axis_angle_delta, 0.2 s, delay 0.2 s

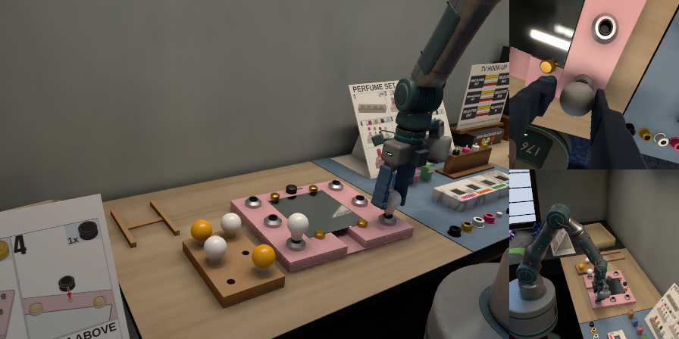R 443 -107 83, 0 0 -100, 14 -99 0, 54. Base. Camera -196 572 514, 83 -40 -39, -42 -91 4

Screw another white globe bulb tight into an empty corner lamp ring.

position: 1.9 1.2 -0.1; rotation: 0.00 -0.01 1.00 56.0
base: 0.0 0.0 0.0
